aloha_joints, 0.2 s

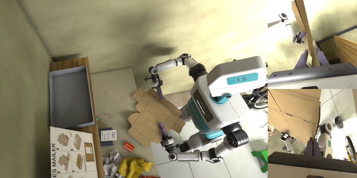R joints -28 47 19 113 93 -93 50, 240 -283 781, -11 68 -72, -71 -56 -42, 2. L joints 1 9 -23 73 108 -71 144, 338 -68 751, 2 -100 3, 26 -3 -97, 40. Torso joints 345. Base. Camera 715 287 2235, -17 -44 -88, -95 32 2
[0.016, 0.154, -0.399, 1.272, 1.890, -1.239, 2.505, 0.31, -0.497, 0.818, 0.323, 1.979, 1.626, -1.627, 0.867, 0.02, 0.345, 0.000, 0.000, 0.000]

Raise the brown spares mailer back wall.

[0.016, 0.154, -0.400, 1.276, 1.889, -1.238, 2.509, 0.00, -0.489, 0.823, 0.314, 1.975, 1.628, -1.633, 0.868, 0.00, 0.345, 0.000, 0.000, 0.000]
